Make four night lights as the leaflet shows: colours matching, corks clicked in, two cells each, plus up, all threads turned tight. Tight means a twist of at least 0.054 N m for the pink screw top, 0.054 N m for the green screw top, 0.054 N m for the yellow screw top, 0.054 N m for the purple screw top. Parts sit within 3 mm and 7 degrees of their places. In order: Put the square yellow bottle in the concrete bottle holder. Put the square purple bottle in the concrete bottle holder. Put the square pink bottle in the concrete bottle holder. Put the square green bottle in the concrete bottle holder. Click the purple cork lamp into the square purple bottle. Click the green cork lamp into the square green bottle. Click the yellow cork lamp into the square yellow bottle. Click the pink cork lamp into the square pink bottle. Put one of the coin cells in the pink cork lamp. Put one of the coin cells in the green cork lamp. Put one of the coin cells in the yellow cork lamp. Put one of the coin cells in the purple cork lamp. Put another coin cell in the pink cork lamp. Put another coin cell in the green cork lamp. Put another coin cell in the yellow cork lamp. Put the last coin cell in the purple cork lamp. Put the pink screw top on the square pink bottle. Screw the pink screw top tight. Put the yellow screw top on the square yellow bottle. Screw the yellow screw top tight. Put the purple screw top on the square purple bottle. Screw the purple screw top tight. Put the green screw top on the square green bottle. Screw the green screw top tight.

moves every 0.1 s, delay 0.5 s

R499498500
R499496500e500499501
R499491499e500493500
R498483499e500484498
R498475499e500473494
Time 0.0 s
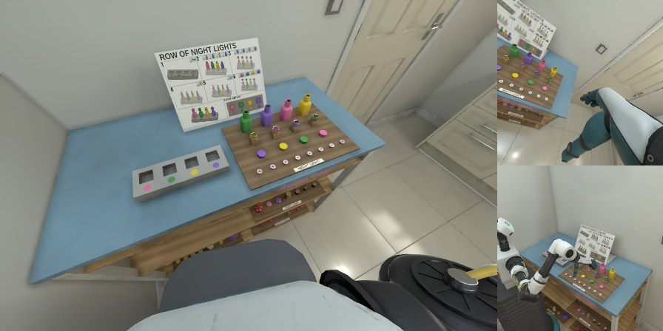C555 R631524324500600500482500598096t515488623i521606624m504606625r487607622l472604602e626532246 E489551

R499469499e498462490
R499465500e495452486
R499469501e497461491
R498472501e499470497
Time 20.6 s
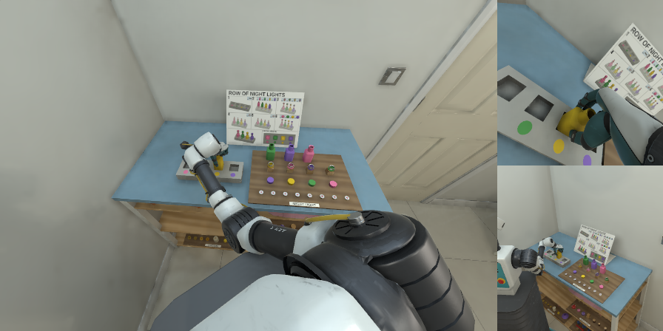C549 R465649385500600500507500600038t515521624i524574625m506574625r490543556l478542551e499617291 E468549

R500496499t500501500i500499500m500499500
Rt500498500i500502500m500502500
Rt500496500i500504500m500504500
Rt500493500i500507500m500507500r500499502l500499501
Rt500493500r500496504l500500503
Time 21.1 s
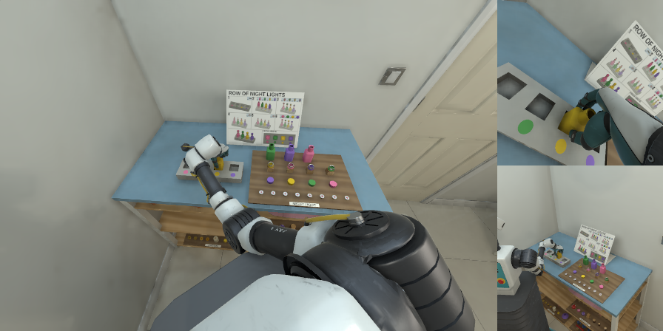C549 R465651385500600500507500600038t515521624i524574625m506574625r490543556l478542551e499617291 E468549

Rt500496500i500502500m500502500r500499505l500499504
Rt500499500r500499503
Rt500501500r500501504l501497504
R499495498i500501500m500501500l501498503
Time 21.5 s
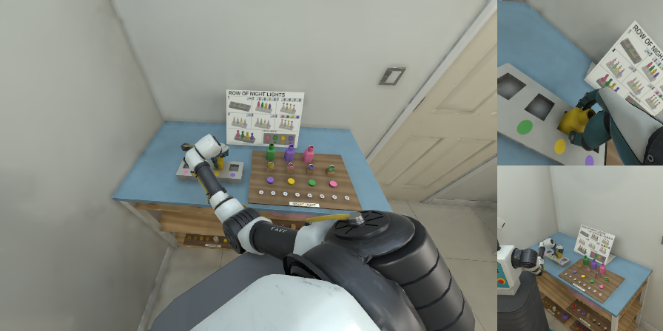C549 R465651386500600500507500600043t515518624i524576625m506576625r490543556l478542551e499617291 E468549

R500489498r500501503l501499503
R507480500r500500502
R519474503l500500501
R534474507r500499501l500500501
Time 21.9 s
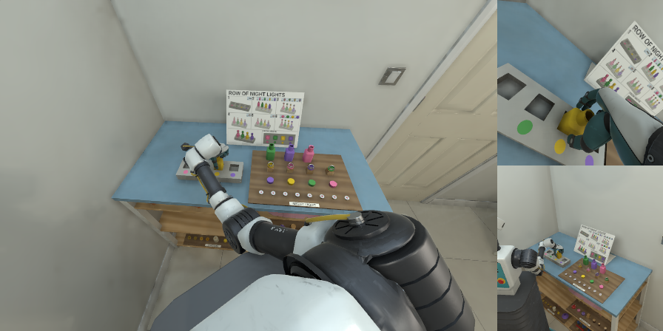C549 R465650386500600500507500600054t515512624i524580625m506581625r490541561l478541555e499617291 E468549

R546480510t500499500r500499501
R553486511499500500500
R555489511
R554492511r500500501
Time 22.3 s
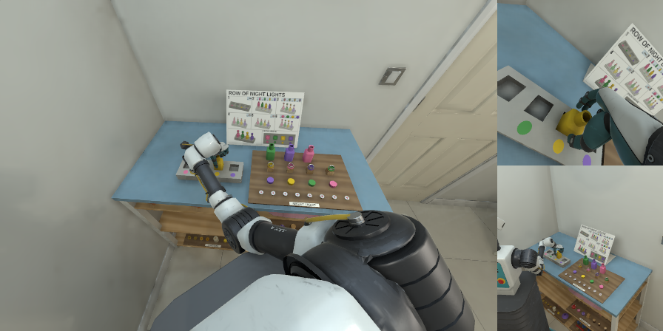C549 R465647385500600500507500600053t515513624i524581625m506581625r490542564l479539559e499617291 E468549

R555493511
R555493511
R555493511
R555493511
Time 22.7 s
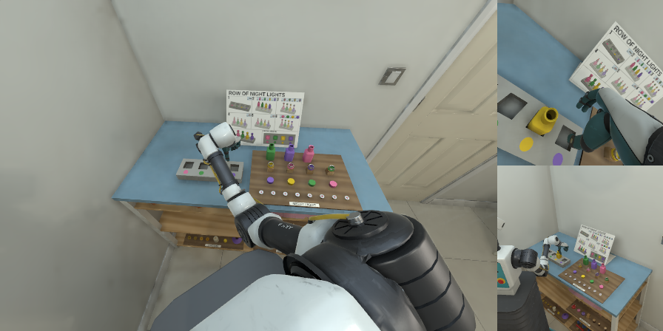C549 R482639390500600500507500600054t515512624i524581625m506581625r490540565l478539560e509619296 E468549

R555492511
R554493511
R554492511
R555493511
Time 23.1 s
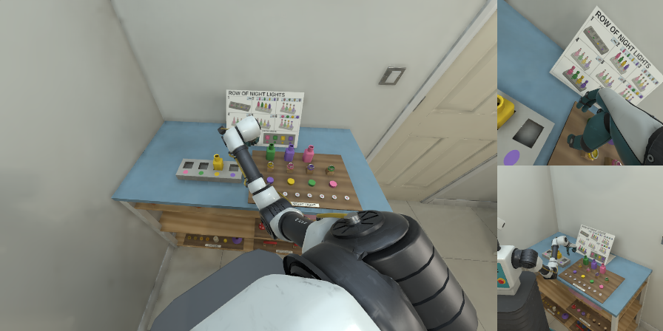C549 R503637394500600499507501600054t515512624i524581625m506581625r490540566l478539560e527621301 E468549

R555494511
R554499511
R549504510
R537509507
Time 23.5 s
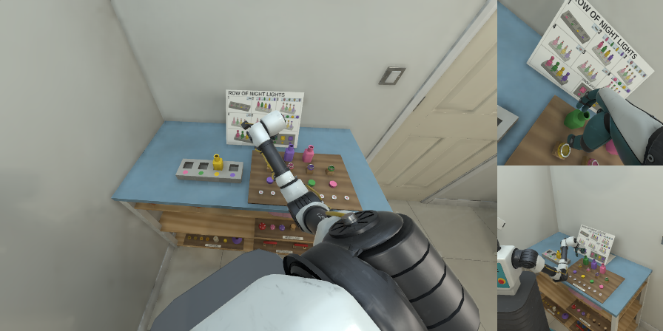C549 R524635399500600499507501600054t515512624i524581625m506581625r490540566l479539560e549618306 E468549

R520512504
R506511501
R500506499
hold
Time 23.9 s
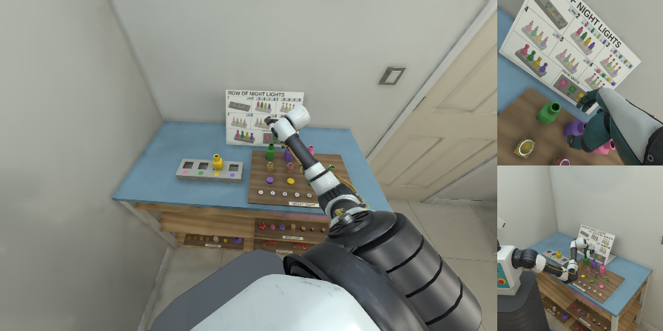C549 R546634404500600499507501600054t515512624i524581625m506581625r490540566l479539560e570609307 E468549

hold
hold
hold
R499506499
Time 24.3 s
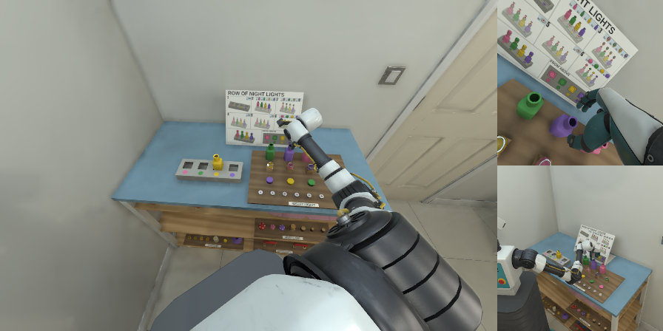C549 R556639407500600499507501600054t515512624i524581625m506581625r490540566l479539560e577606306 E468549

R499514500
R499525500501501500500
R499528500
R499527499
R499520499500500500500t500506500i500494500m500494500
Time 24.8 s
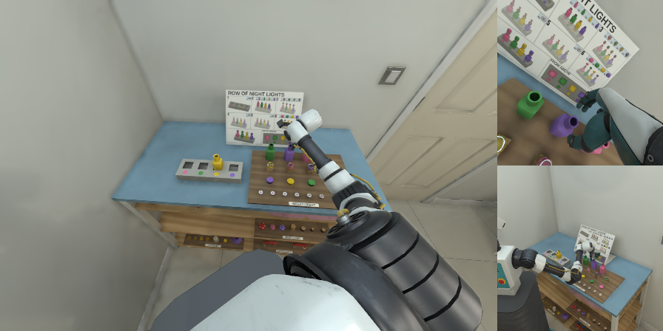C549 R556639407500600500507500600054t515512624i524581625m506581625r490540566l479539560e577606306 E468549

R499511499t500512500i500488500m500488500
R499505499t500512500i500488500m500488500
Rt500503500i500499500m500499500
Rt501513497i499498499m500498498r500500498l500501498
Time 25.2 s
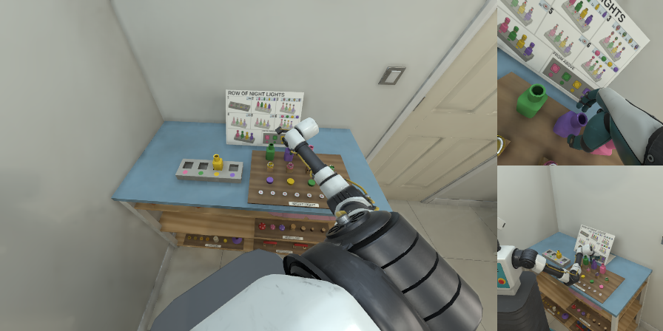C549 R556649407500600500508500600054t515512624i524581625m506581625r490540566l479539560e574609304 E468549

Rt502524494i499493498m500493496r500500497l501500497
Rt502527492i499488497m499489495l501501497
Rt502527493i499484497m499485496r500500497l501501497
Rr500500497
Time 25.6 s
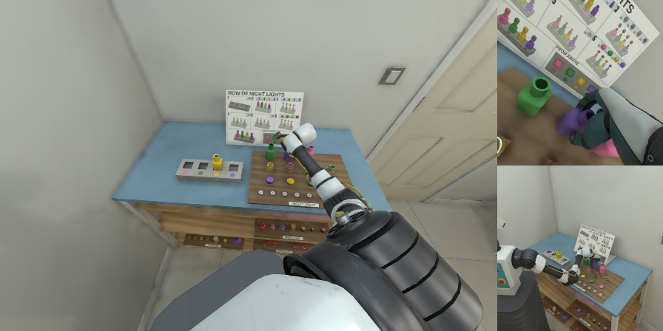C549 R556654407500600500508500600040t515518625i524572626m506573626r490540566l479539560e572612304 E468549

Rr500500497l500500498
R499495499t502528492r500500497l500500498
R499488499
R497476497r500501497l500501498
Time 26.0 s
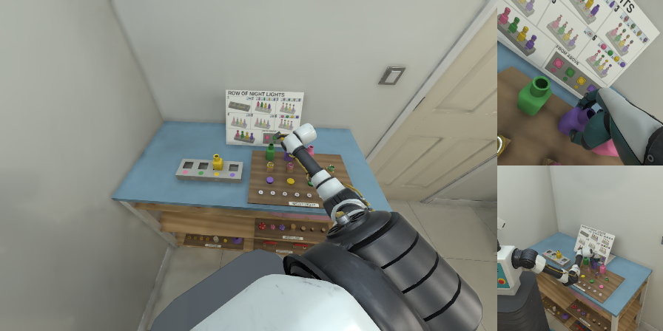C549 R556654407500600500508500600038t515521624i524574625m506574624r490540563l479540557e572612304 E468549

R493462494
R485455487
R474457479t503528492r499501498l500501498
R464469472
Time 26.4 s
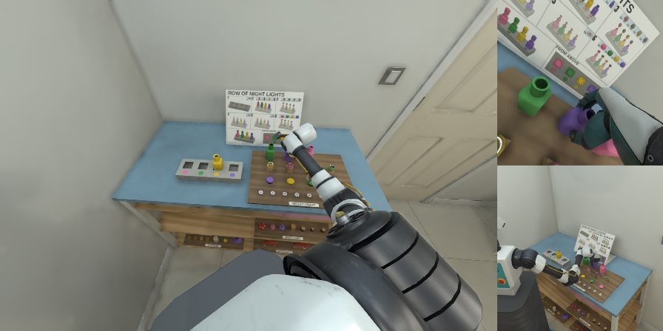C549 R556653407500600500508500600038t515521624i524573625m506573625r490540560l479540554e572612304 E468549

R456481467
R452493466
R449500467
R448503471
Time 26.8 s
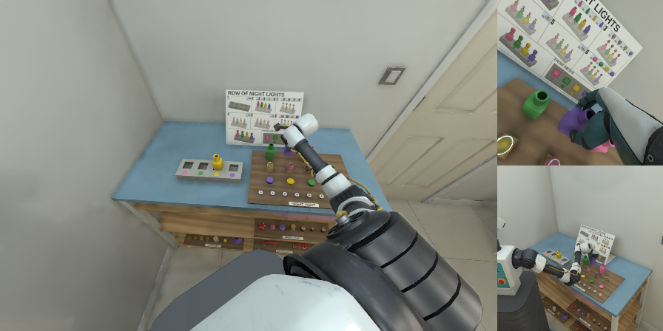C550 R552640404500600500508500600038t515521624i524573625m506573625r490541557l479541552e576609304 E468549

R446504476
R443504481
R442504488
R441504494
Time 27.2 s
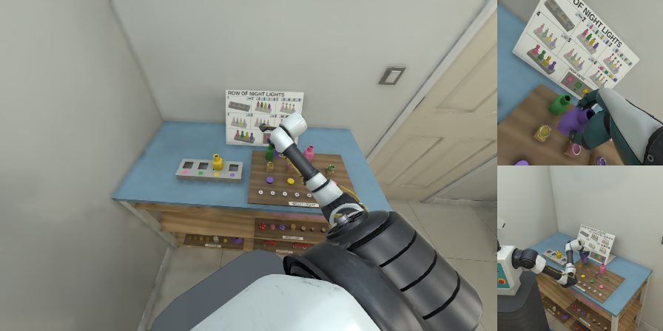C549 R536634392500600501508499600038t515521624i524573625m506573625r490542556l478542551e570614301 E468549

R441505500
R444506503
R447507504
R458509502
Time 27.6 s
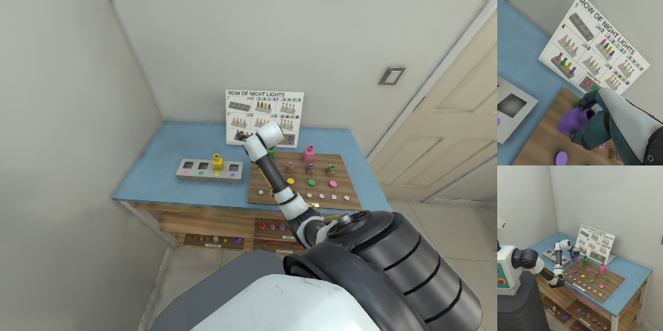C549 R515636383500600500508500600038t515520624i524573625m506573625r490542556l478542551e546625295 E468549

R474510501
R489509499
hold
R500500498
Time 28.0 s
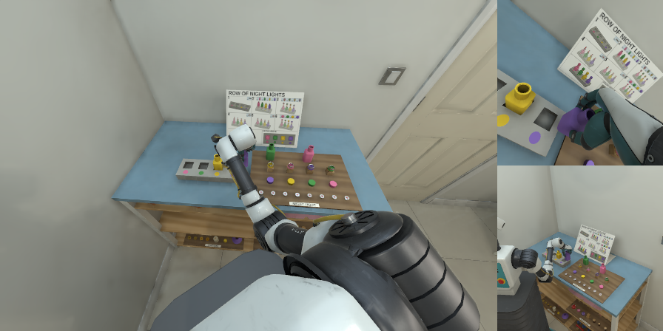C549 R493639384500600500508500600038t515520624i524573625m506573625r490542556l478542551e520625292 E468549

hold
hold
hold
R499502499
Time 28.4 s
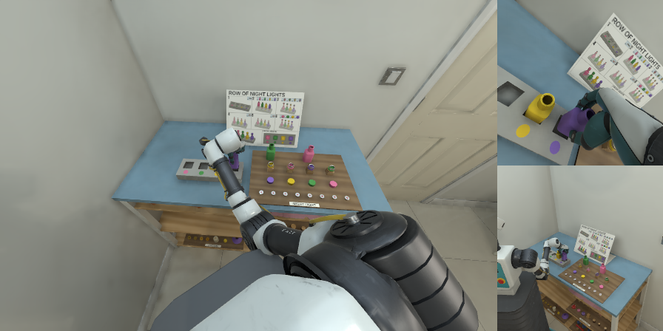C549 R484643384500600500508500600038t515520624i524573625m506573625r490542556l478542551e511623291 E468549

R500506498
R500511498500499500500
R500513498
R500513499
R500514498
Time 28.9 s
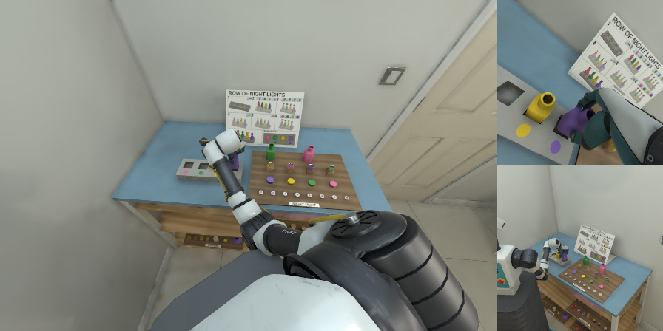C549 R484643384500600500508500600038t515520624i524573625m506573625r490542556l478542551e511623291 E468549

R500508500
hold
hold
R499498499t502522495i498490498m500491498r500501500
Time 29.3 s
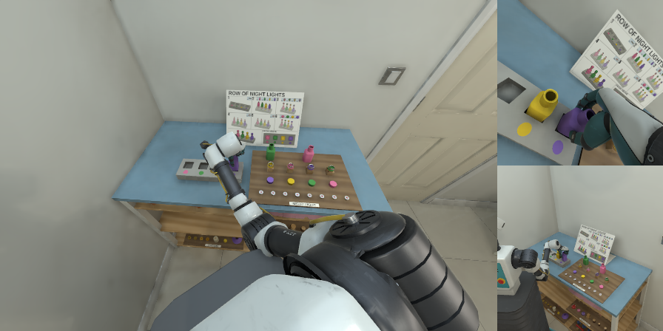C549 R484647385499600500507500600038t515520624i524572625m506572625r490542556l478542551e512624290 E468549

R499497499t501508499i499496499m500497499
Rt500499500i500501500m500501500r500499500
Rt500497500i501503500m500503500r500499500
Rt500495500i501505500m500505500
Rt500494500i500507500m500507500r500500503l500498504
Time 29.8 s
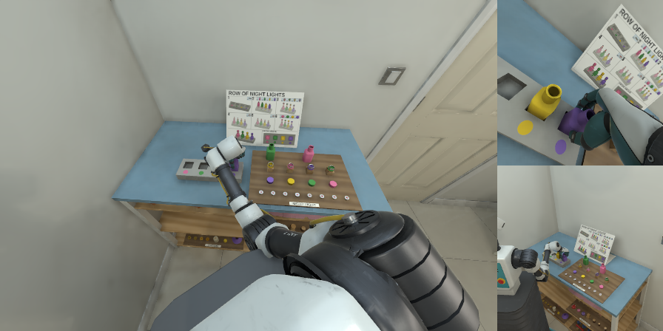C549 R484651384500600500507500600038t515520624i524572625m506572625r490542556l478542551e512624289 E468549

Rt500496500i500505500m500505500r500499504l500499503
Rt500499500m500502500r500499507l501498506
Rl501499503
R500494498t500499500i500501500m500501500r500500503l500500502
R500487498t500499500r500500502l500500502
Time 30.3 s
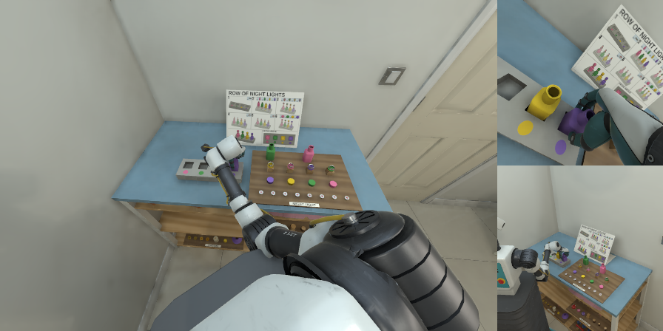C549 R484651384500600500507500600045t515516624i524576625m506576625r490541556l478542551e512624289 E468549

R506477500r500500502l501499502
R516467503r500500502l501499503
R531466506r500500502
R545474508r500500501
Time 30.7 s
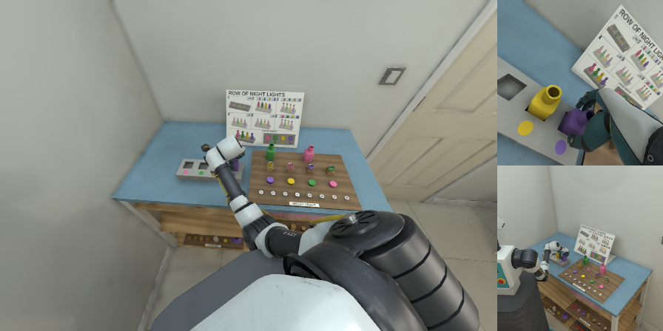C549 R484651384500600500507500600053t515513625i524580625m506580625r490540563l479539556e512624289 E468549

R554485510
R558492511
R559495511
R558497510
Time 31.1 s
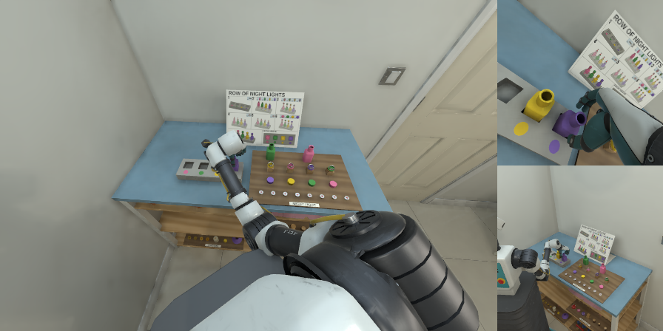C549 R486643385500600500507500600054t515512625i524581625m506581625r490540565l479539559e513624291 E468549

R558497511
R558497511
R558497511
R558497511
